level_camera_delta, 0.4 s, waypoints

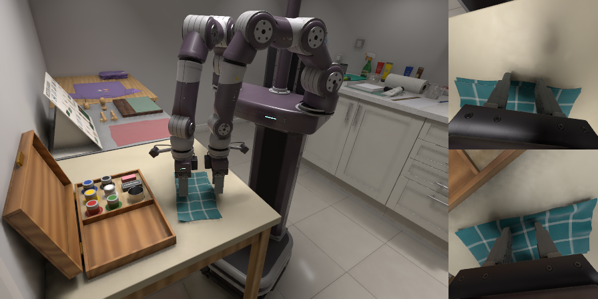R -109 502 659, 0 100 0, -17 0 99, 42. L 6 500 680, 1 100 0, 16 0 -99, 45. Base. Camera 532, 3 47 88, 100 -6 0

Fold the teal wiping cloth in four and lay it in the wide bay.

R493511501500494500528 L489512501499495500525
